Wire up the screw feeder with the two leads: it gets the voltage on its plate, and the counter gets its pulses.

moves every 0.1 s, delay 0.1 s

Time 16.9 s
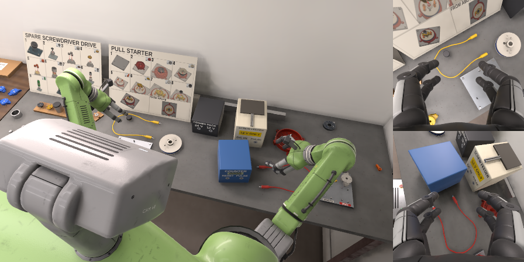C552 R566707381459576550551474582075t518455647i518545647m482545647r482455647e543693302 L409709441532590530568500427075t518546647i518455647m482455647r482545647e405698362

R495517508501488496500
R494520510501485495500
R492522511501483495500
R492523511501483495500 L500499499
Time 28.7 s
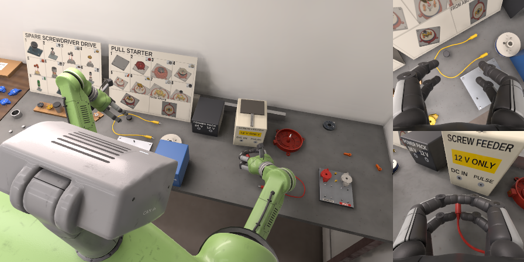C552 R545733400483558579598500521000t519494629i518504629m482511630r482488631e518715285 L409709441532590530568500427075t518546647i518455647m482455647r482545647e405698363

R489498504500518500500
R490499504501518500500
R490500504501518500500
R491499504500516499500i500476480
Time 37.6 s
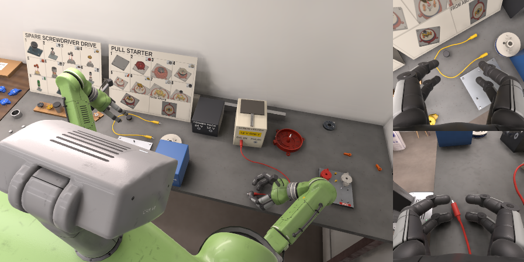C552 R547742363425559530537500593013t518484628i518513626m482513627r482487627e536704293 L409709441532590530568500427075t518546647i518455647m482455647r482545647e405698362

Rt500496502i500507504m500507504r500493504
Rm500508503r500492503
Rt500503502i500498503m500499503r500501503
Rt500506501i500497501m500497502r500502502
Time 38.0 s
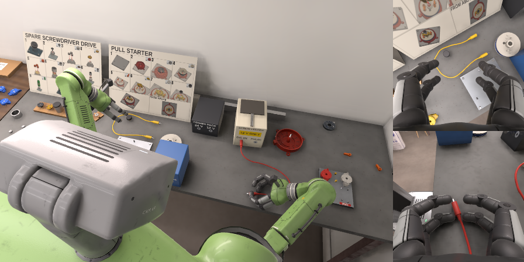C552 R547742363425559530537499593021t518481630i518518630m482517629r482483629e536704293 L409709441532590530568500427075t518546647i518455647m482455647r482545647e405698362

Rt500507500i500495500m500497501
Rt500505500i500495500m500496501r500504501
Rt500504500i500495500m500495500r500504500
Ri500495500r500504500
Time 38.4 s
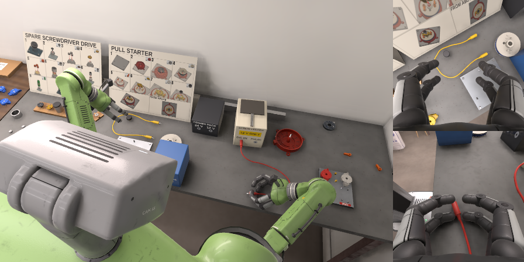C552 R547742363425559530537499593008t519489631i518512631m482514630r482486630e536704293 L409709441532590530568500427075t518546647i518455647m482455647r482545647e405698362

Rt500503500i500495500m500495500r500505500
Rt500504500i500495500m500501500r500500501
Ri500495500m500501500r500499500
Rt500504500r500499500
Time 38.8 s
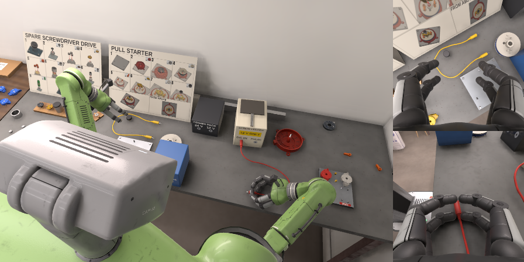C552 R547742363425559530537499593000t519493631i518506631m482512630r482488630e536704293 L409708441532590530568500427075t518546647i518455647m482455647r482545647e405698362

Rt500501498i500497497m500496498r500504498
R500502498t500506494i500488491m500487493r500513493
Rt500512489i500480483m500478486r500522486
Rt500516487i500476479m500473480r500527480
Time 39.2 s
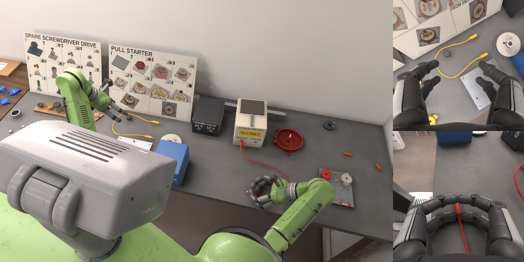C552 R547742363425559530537499593000t519494629i518504629m482511630r482488630e536704293 L409708441532590530568500427075t518546647i518455647m482455647r482545647e405698362

Ri500477481
R499496499500502501500t500515489
R496485499500505501500
R492474502500510500500
R487469506500514500500
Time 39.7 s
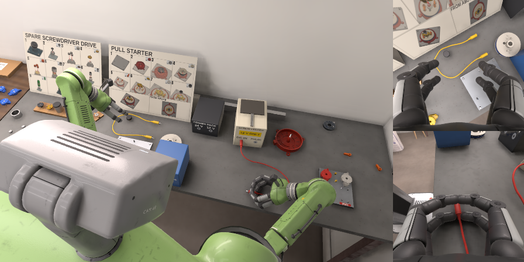C552 R546738364427559534542500591000t519495629i518505629m482511630r482488630e532703290 L409709441532590530568500427075t518546647i518455647m482455647r482545647e405698362

R483474511500516501500
R482486515500518501500
R482496518501518500500
R481500521501518500500m500473479
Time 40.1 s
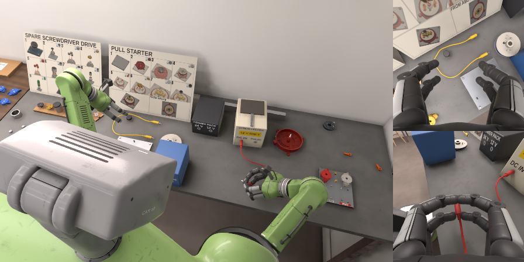C552 R539729370438559551564500577000t519495629i518505629m482511630r482488630e523707284 L409708441532590530568500427075t518546647i518455647m482455647r482545647e405698362

R480501522501518500500
R480501521501518500500
R479502521501519501500
R479502522501519501500
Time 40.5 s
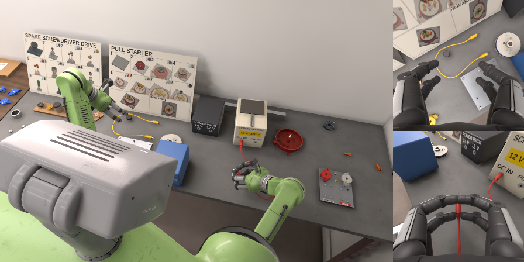C552 R530730382456559568584500555000t519495629i518505629m482511630r482488630e515711277 L409709441532590530568500427075t518546647i518455647m482455647r482545647e405698362

R479503522500518500500
R479502522500518500500
R479502521501519500500
R479502522501519500500
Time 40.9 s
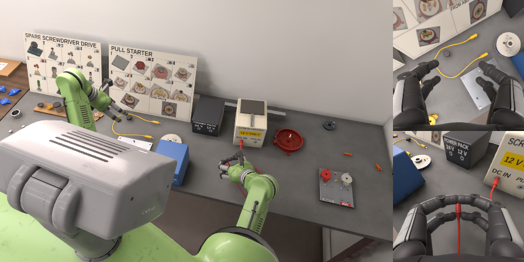C552 R522731391473559576594501533000t519495629i518505629m482511630r482488630e511712273 L409709441532590530568500427075t518546647i518455647m482455647r482545647e405698362

R478502522500518500500
R478502522500518500500
R479502522501519499500
R479502523501519499500
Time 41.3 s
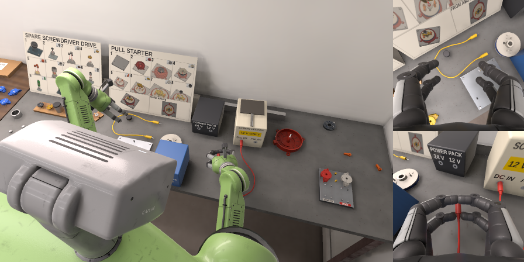C552 R514731401494559580600500507000t519495629i518505629m482511630r482488630e510712277 L409709441532590530568500427075t518546647i518455647m482455647r482545647e405698362

R479502523500518500500
R480501522500517500500
R485501521500515500500
R491502521500512500500
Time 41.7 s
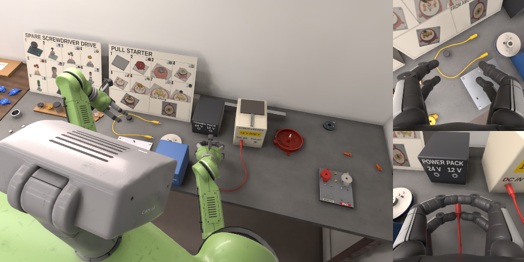C552 R506732412516559579598500481000t519495629i518505629m482511631r482488630e507710289 L409709441532590530568500427075t518546647i518455647m482455647r482545647e405698362

R496502519500509500500
R501501517501506500500
R503501512500503500500
R502500505500501500500
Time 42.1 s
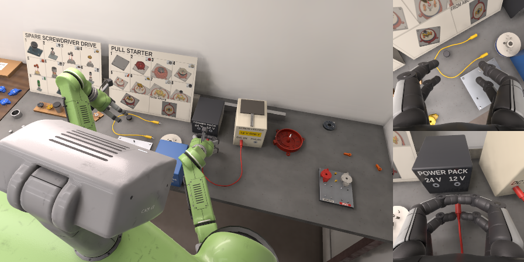C552 R505733420525559577595500469000t519495629i518505629m482511631r482488630e505709298 L409709441532590530568500427075t518546647i518455647m482455647r482545647e405698362

hold
R500499499
hold
hold
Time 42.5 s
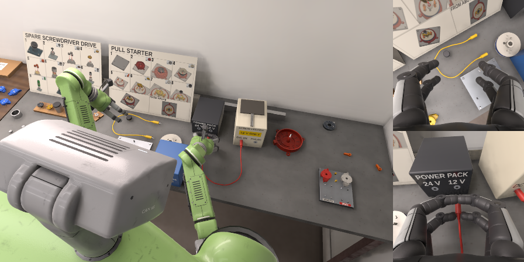C552 R506733421526559577595500468000t519495629i518505629m482511631r482488630e504708298 L409709441532590530568500427075t518546647i518455647m482455647r482545647e405698362

hold
R503500507500499500500
R506500514
R505499514500499500500
R504499509
